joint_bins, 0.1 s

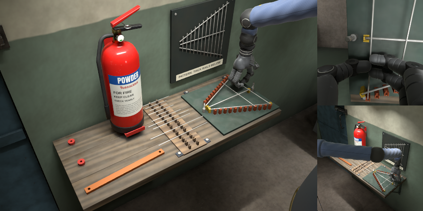R joints 82 93 -112 75 -62 8 20, 403 -979 36, -2 1 -100, 59 81 0, 0, tips 0 -9 158, 15 8 160, -15 8 160. Torso joints 729. Base. Camera 289 333 925, 31 -71 -63, -92 -39 -2

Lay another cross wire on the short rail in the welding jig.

128 128 128 128 128 128 128 0 128 126 129 128 130 129 128 130 129 128 128 128 128
